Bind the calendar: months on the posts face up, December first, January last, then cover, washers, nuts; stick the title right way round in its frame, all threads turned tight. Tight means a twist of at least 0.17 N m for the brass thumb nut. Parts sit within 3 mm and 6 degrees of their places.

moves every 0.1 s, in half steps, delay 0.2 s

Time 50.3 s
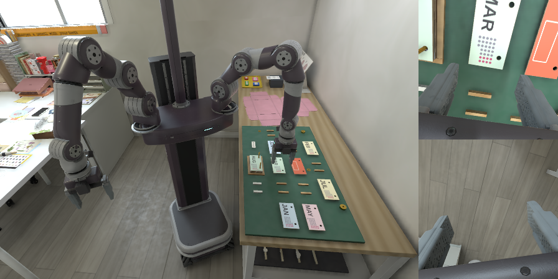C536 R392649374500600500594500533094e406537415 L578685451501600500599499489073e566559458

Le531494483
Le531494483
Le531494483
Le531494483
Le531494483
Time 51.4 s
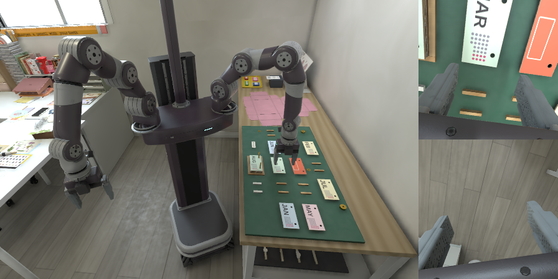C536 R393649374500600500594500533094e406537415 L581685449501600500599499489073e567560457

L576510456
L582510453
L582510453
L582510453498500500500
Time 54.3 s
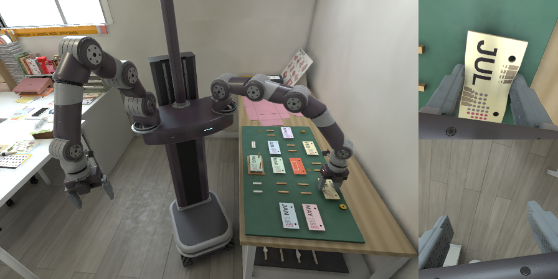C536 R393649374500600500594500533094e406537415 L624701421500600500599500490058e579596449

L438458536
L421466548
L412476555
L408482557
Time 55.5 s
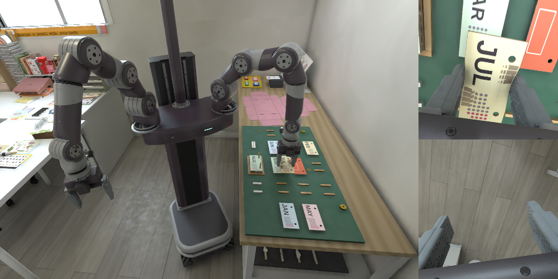C536 R393649374500600500594500533094e407537415 L575685451501600499599499490058e565558458

L410498555e491500506
L423504550e497512503
L435510541e503522497
L461514525
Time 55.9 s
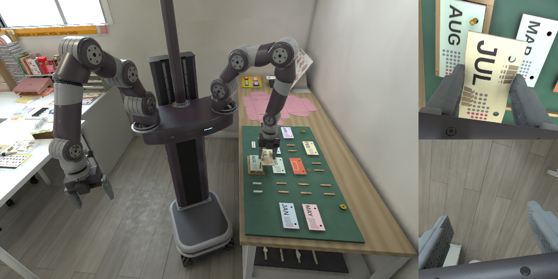C536 R393649374500600500594500533094e407537415 L555683463500600499599500490058e563557459

L484518512
L497514505
hold
hold
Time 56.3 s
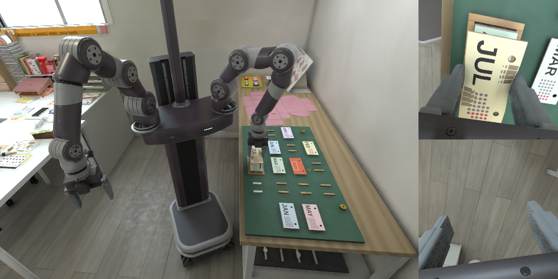C536 R393649374500600500594500533094e407537415 L548687467500600499599500490058e565562459

hold
L500502502
L500506500502500498500
L500512500
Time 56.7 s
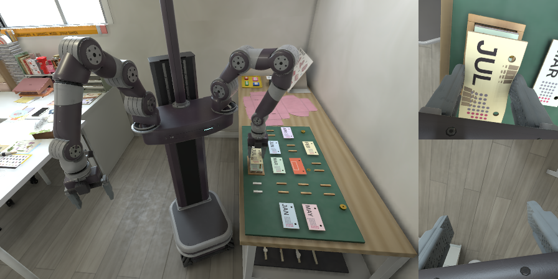C536 R392649374500600500594500533094e407537415 L548687467500600500599500490058e565563459

L500516502
L500524502
L500530502
L500528502
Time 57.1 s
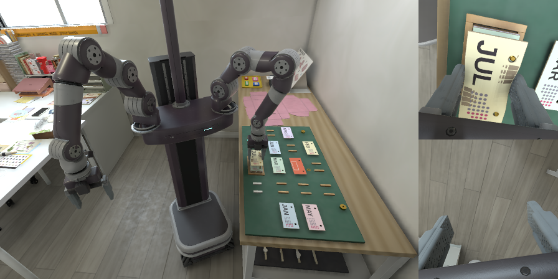C536 R393649374500600500594500533094e407537415 L548691467500600500599500490058e566567457

L500520502498500500514
hold
L500500502500500500500
hold
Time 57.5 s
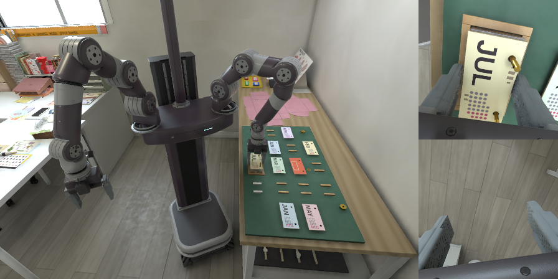C536 R393649374500600500594500533094e407537415 L549696467500600500599500490072e568573456

hold
L498500500
hold
hold
L500498502
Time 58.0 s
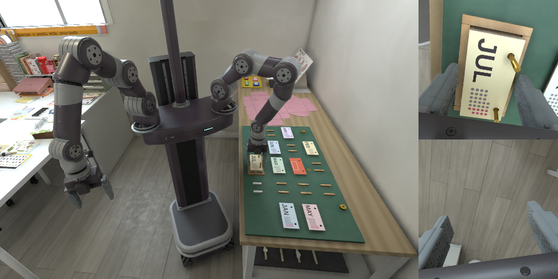C536 R393649374500600500594500533094e407537415 L548696467500600500599500490072e568573456

L500496502
L500482502
L501464504
L507444513
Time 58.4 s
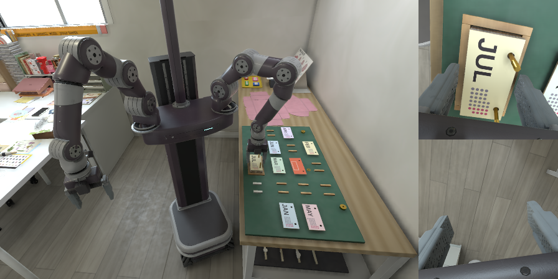C536 R393649374500600500594500533094e407537415 L549695467500600500599500490072e567571456

L520434526
L542456552
L562486574
L572498584
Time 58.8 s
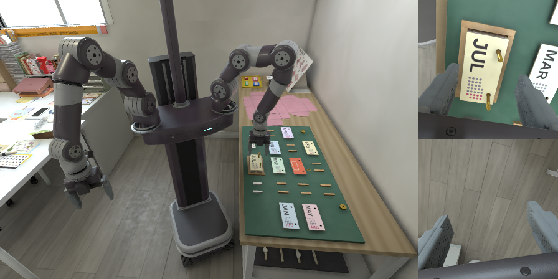C536 R392649374500600500594500533094e407537415 L553683473500600500599500489072e567558468

L575500586
L572510584
L567520577
L558530567
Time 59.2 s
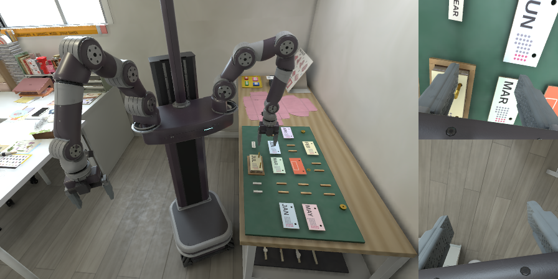C536 R393649374500600500594500533094e407537415 L569684490500600499599500489072e572557491

L547534555
L533528538
L519516522
L508506510
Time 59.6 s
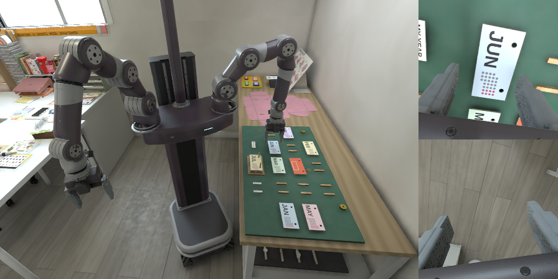C536 R393649374500600500594500533094e407537415 L580691502500600500599500489072e576563502

hold
L498500500
hold
hold
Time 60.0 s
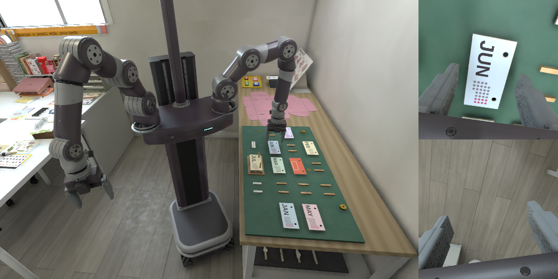C536 R393649374500600500594500533094e407537415 L581692503500600500599500489072e577564503

hold
L501514494
L501528485
L499536488
L501536494
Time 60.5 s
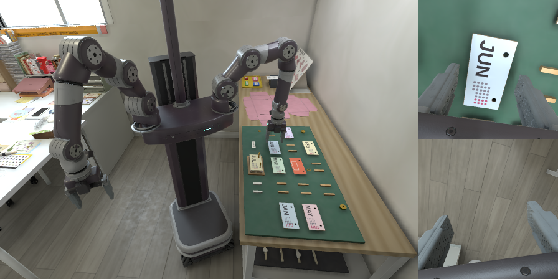C536 R393649374500600500594500533094e407537415 L581694502500600500599500489072e578568502

L499524496
L500508498498500500486
hold
L498498498
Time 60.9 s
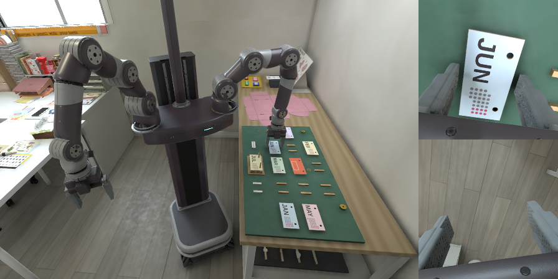C536 R393649374500600500594500533094e407537415 L581700501500600500599500490069e580573501

hold
hold
hold
L500496500
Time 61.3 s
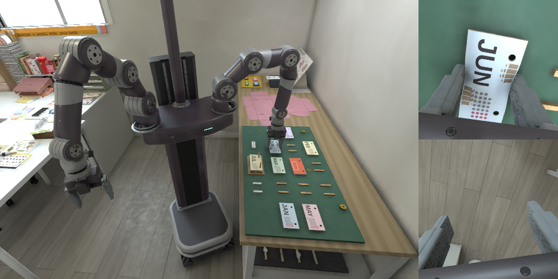C536 R393649374500600500594500533094e407537415 L581700500500600499599500490058e580573501

L498482500
L496464499
L488440490
L477424479
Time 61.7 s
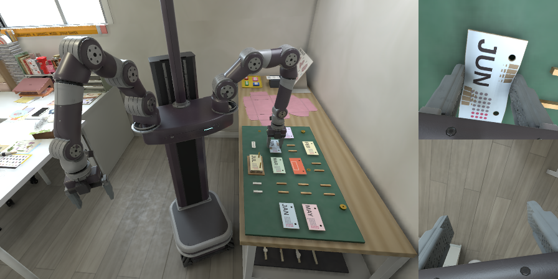C536 R393649374500600500594500533094e407537415 L581698500500600499599500490058e579569501

L455436457
L437462436
L428482426
L426494424500500500500
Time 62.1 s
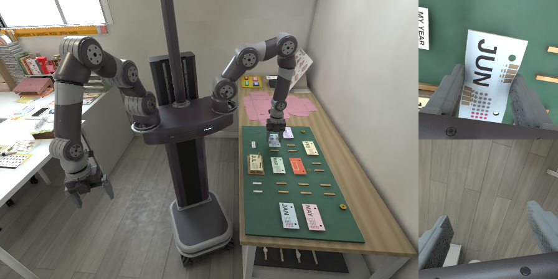C536 R393649374500600500594501533094e407537415 L574684493500600500599500489058e572556492

L426500424
L426502426
L434506435
L447510448
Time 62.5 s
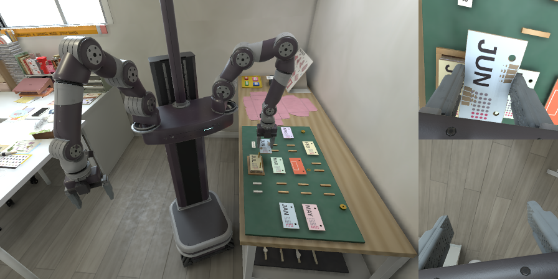C536 R393649374500600500594501533094e407537415 L558683477501600501599499489058e567557471

L466514469
L485518487
L497514497
hold
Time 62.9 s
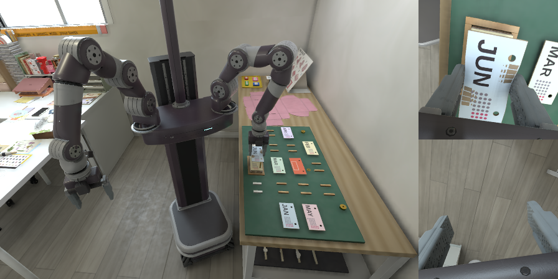C536 R392649373500600500594500533094e407537415 L549686467500600500599500490058e563561459

hold
hold
L498502500
L500506500
